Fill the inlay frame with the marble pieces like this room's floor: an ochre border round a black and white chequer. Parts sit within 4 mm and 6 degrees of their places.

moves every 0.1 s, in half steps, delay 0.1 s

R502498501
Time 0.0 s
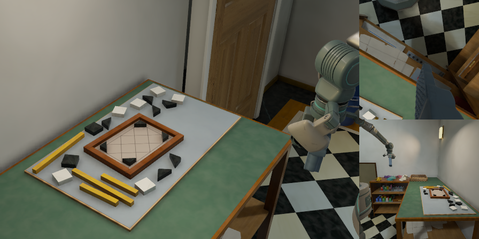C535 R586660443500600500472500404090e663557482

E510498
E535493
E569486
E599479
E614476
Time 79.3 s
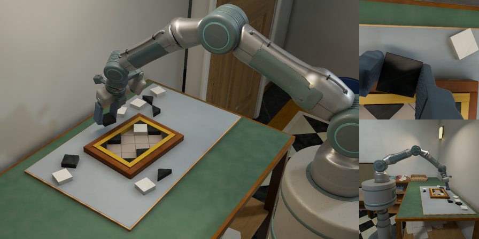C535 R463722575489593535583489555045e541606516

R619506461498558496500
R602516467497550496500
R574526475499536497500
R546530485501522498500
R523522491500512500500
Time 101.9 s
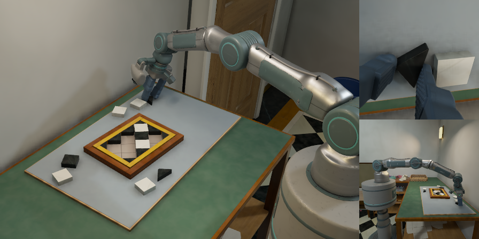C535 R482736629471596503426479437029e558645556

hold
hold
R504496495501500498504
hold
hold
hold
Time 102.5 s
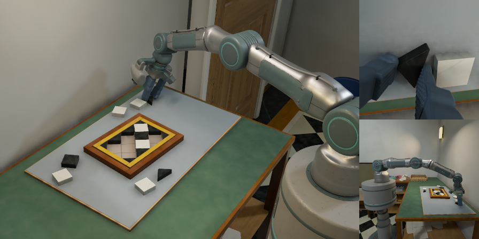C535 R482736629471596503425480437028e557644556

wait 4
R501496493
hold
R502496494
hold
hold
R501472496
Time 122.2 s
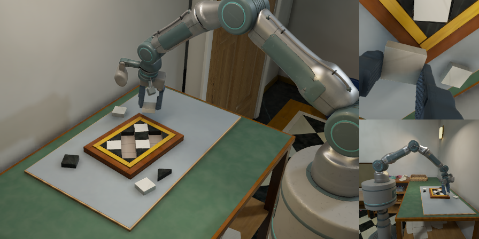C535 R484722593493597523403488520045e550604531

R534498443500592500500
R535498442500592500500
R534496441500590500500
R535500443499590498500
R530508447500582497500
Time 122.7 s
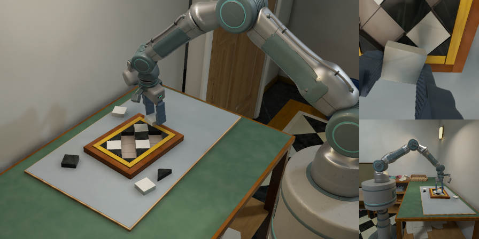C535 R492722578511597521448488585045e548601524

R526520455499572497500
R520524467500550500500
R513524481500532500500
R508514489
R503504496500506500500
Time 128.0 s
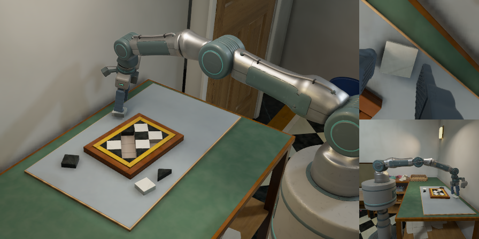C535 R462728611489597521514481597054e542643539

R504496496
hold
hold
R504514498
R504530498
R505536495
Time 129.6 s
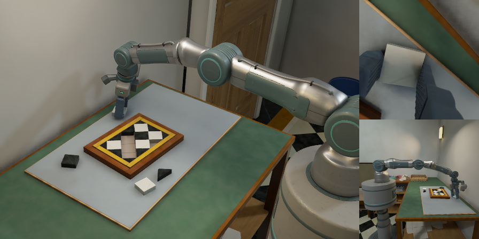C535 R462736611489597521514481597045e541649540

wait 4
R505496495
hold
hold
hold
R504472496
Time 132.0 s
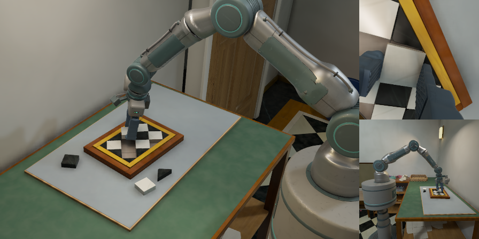C535 R473728567483597517486481597045e545602520

hold
hold
R500498500
R498498502
hold
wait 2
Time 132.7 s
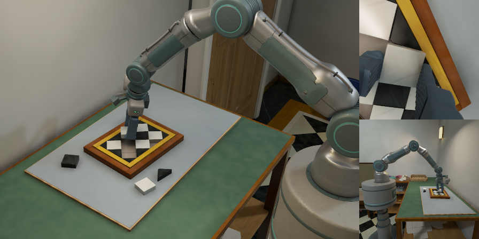C535 R472728568483597517486481597045e545603521

R502504498
R502510500500502500509
R502516500
R502514502
R502510500
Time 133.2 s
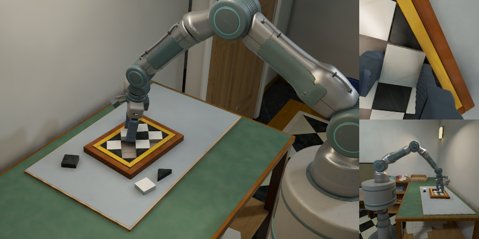C535 R472731568484597517487481597046e544604521

R502502500500500500510
hold
hold
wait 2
R500498498500500500492
hold
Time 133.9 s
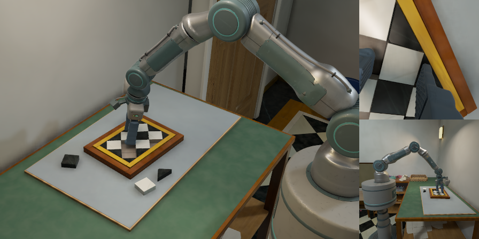C535 R472732568484597517487481597056e544605522

hold
hold
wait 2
R502478500502500500504
R498460500502496500506
R480454485500482498500
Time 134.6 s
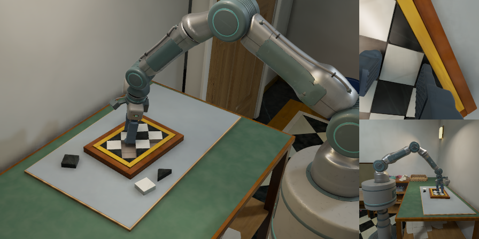C535 R472731568484597517487481597049e544605521

R459464465501466496500
R429476442501444494500
R407484425504426493500
R398492418505418493500
R396496416505416496500
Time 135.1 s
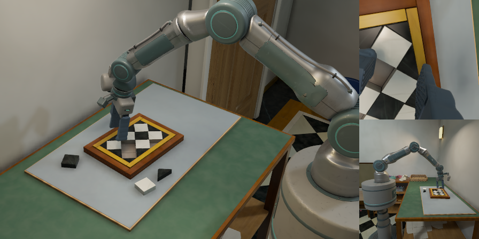C535 R458723558482598512451480585054e540606515

R397498417505416497500
R399500419506418498500
R407504426506426498500
R421512437504436500500
R445522456504454501500
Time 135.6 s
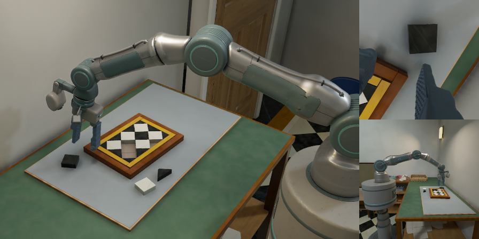C535 R431723537481598504406481529054e528625506

R469530473502470502500
R487520489
R498506496
R504496500500500502500
R506496500
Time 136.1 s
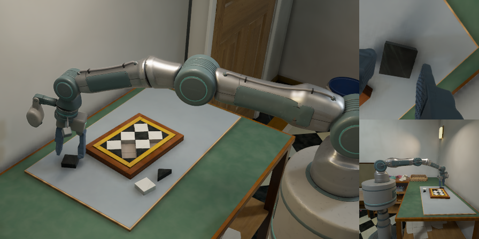C535 R422729530481598501402480505054e524642504

R506498500
R504512500
R504526500
R506532500
R506524500
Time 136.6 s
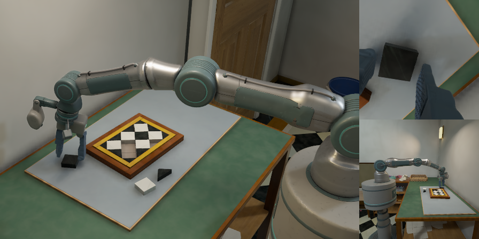C535 R422732530480598501402480505054e524644504

R506514500
R506508500
hold
hold
R506496500500500502484
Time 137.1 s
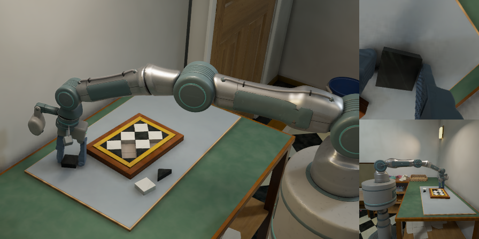C535 R422736530480598501402480505054e524647504

hold
hold
R506496500
hold
hold
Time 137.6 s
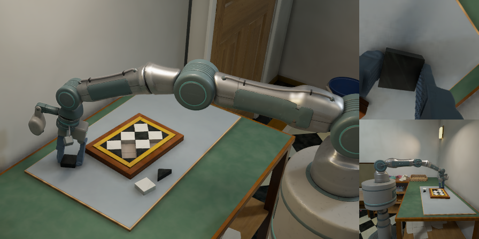C535 R422736530480598501402480505045e524646504

hold
hold
R508496500
hold
R508494500
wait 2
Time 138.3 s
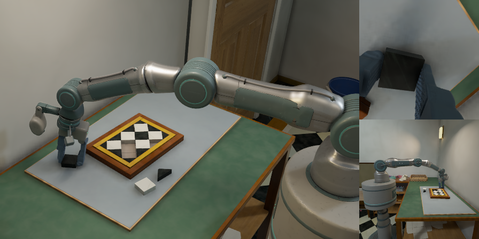C535 R423736530480598501402480505045e524644504

R504472500
R506448504500502500500
R525434513500516500500
R551442523498536500500
R578454537500558500500
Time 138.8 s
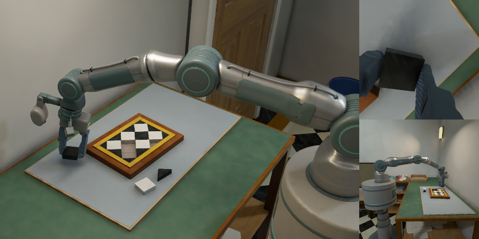C535 R426727531480598503403479512045e525636504

R600468550500576498500
R608484555499584498500
R610492557499584498500
R610498556501584497500
R608498556500584497500
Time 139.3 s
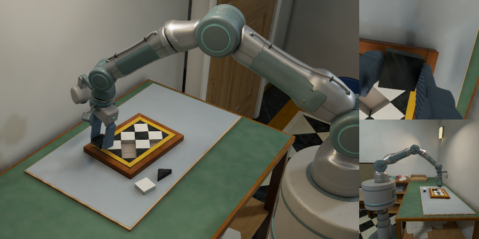C535 R454722546487598515439480576045e537606508

R597504552501578498500
R585512545501566498500
R561524532502548496500
R538528519501530498500
R519522508500514498500
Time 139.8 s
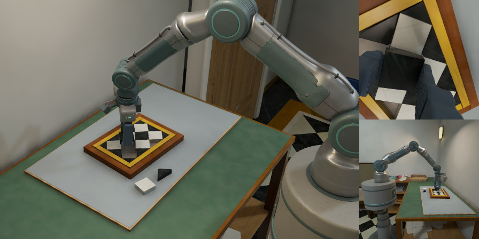C535 R472727556497598520484480597045e541603512

hold
hold
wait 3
R500498500
hold
R500498500
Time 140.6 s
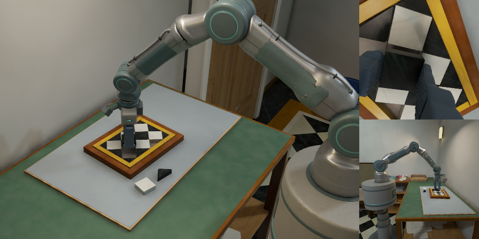C535 R473728556498598520486480597045e540603513

hold
hold
R502506500
R502514500500502502509
R502518500
R502514502
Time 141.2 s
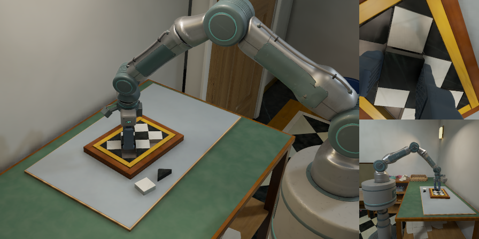C535 R472730556498598520487480597046e539605513

R502508500
R502504500502500500510
hold
hold
hold
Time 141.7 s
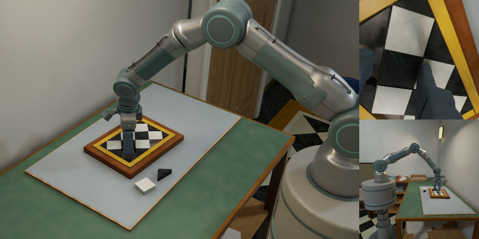C535 R472732556498598521487479597056e539606513

hold
R504498501500500500492
hold
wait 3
R502478500500500500504
R503460496498498500505
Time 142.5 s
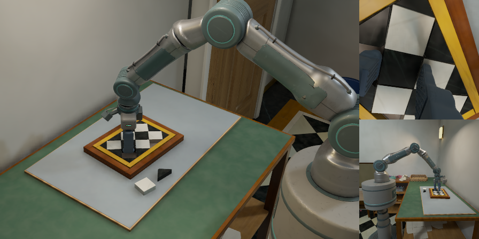C535 R472732556498598521487479597048e539606513

R509454475498490500500
R519464448498480500500
R527476411496468499500
R535484385494458499500
R540494372493454496500
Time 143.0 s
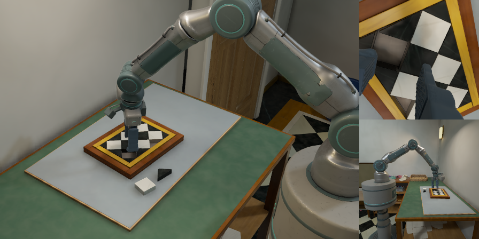C535 R476724543495598518470481594053e544593505

R540500374493452495500
R536508385493456497500
R532514401492464498500
R524524429494474498500
R514532455497484498500
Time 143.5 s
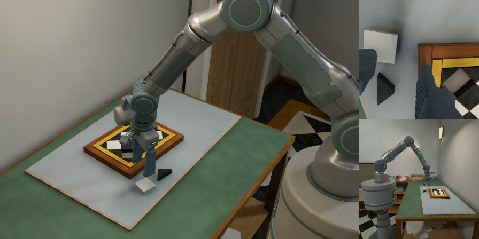C535 R484725516492599511439486578053e547587495

R508522481498492499500
R504508493
hold
hold
R503512500
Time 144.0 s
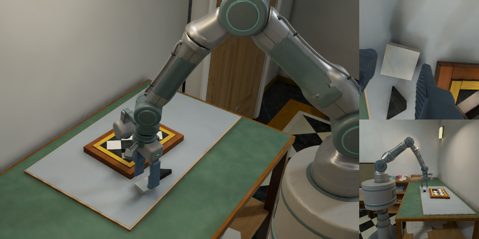C535 R486730510492599509433488573053e545589492

R503524500
R503528500500502500500
R503522500
R503512500
R503506500
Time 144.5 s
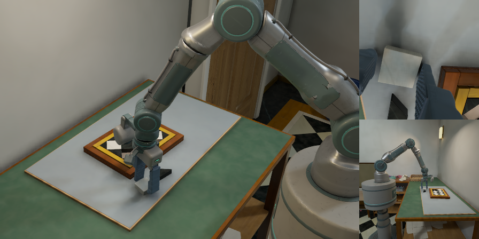C535 R486736510492599509434488574053e542592493

hold
hold
R503498500500500500485
hold
hold
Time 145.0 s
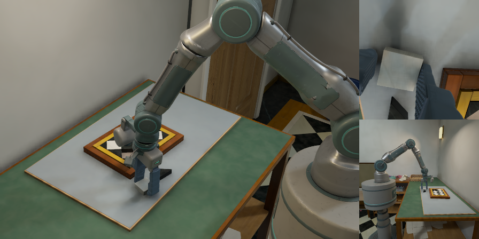C535 R486737510492599509434488574050e541593493

hold
hold
hold
R503472500499500501504
R502448504
R497436521500510500500
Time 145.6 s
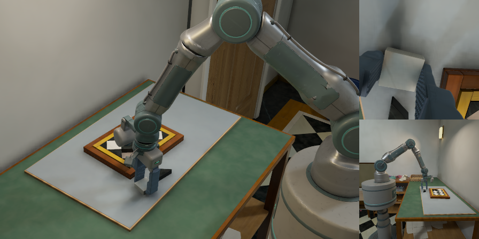C535 R486736510492599509434488574045e542592493

R488444540501520499500
R478458566500532500500
R472472585500542500500
R469486595500546500500
R469494595500546500500
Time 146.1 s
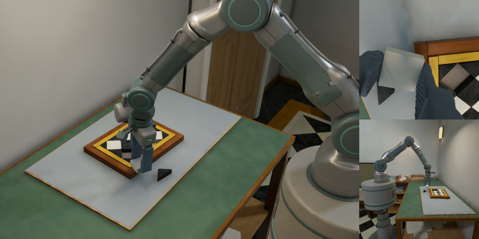C535 R481723525495599510455489589045e545590500

R471502586502542501500
R478510573502536501500
R483522551502526501500
R491530533502516500500
R498520514
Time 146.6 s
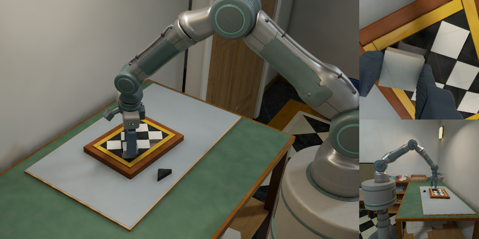C535 R475725542499599511483489598045e542598508

hold
hold
hold
hold
R502504500
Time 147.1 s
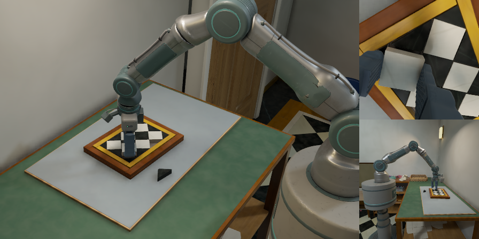C535 R474728544499599512486488598045e541601509

R502510498500502500509
R502514500
R502512500
R502506502
R502502500500500500510
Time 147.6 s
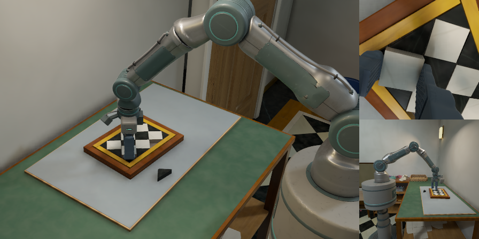C535 R474732544499599512487488598046e539603510

hold
hold
hold
hold
R502500500500500502492
hold
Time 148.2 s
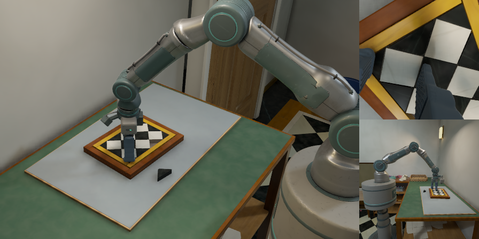C535 R474732544499599511487488598055e539603510

hold
hold
hold
R502486500502500500504
R506474499502498500489
R522466485502486500500
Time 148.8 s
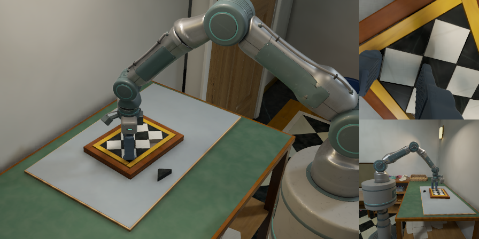C535 R474731544499599512487488598051e540603510

R543470468500470500500
R568476447500450500500
R586484433500436500500
R589496429500434500500
R578508438498444499500
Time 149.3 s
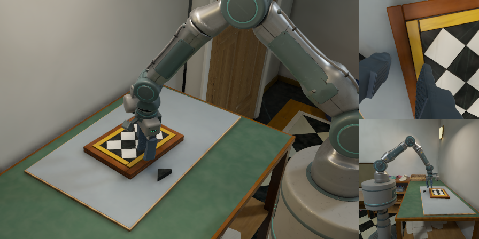C535 R489725532494599511450487586037e548589505

R556522458498460499500
R536528475498476499500
R516520488499488499500
hold
hold
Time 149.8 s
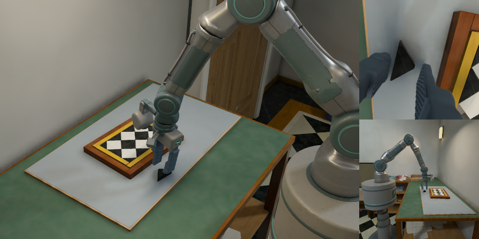C535 R499731524491599509429488569037e550585502

R503498500
R503500500
R503512500
R501524499
R501528499
R501522499
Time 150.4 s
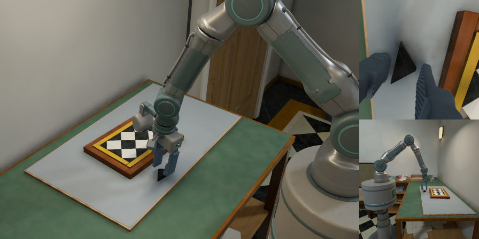C535 R499734524492599508429488570037e548588503

R504514499
R504506499
hold
hold
R503498500500500500485
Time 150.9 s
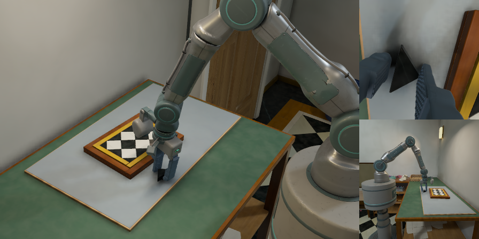C535 R499737524492599509429488570037e547590503

hold
hold
hold
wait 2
R500498500500500500493
R500498500500500500504
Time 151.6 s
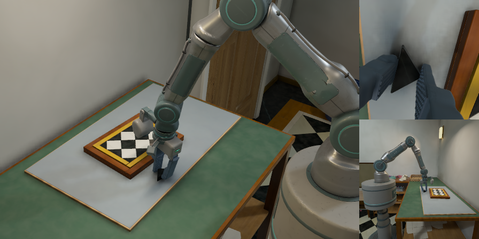C535 R499737524492599509429488570028e547590503

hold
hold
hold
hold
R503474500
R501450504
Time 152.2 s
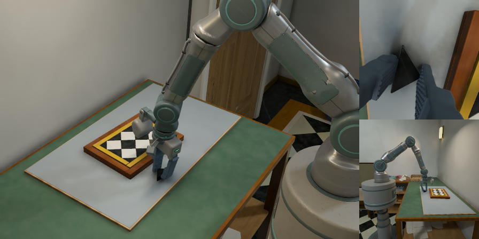C535 R499737524492599508429488570028e547590503

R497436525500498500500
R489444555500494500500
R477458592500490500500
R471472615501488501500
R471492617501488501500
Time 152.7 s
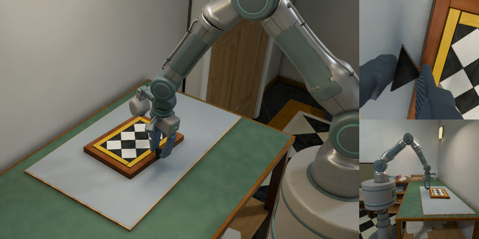C535 R496724537491599508426488566028e553584507

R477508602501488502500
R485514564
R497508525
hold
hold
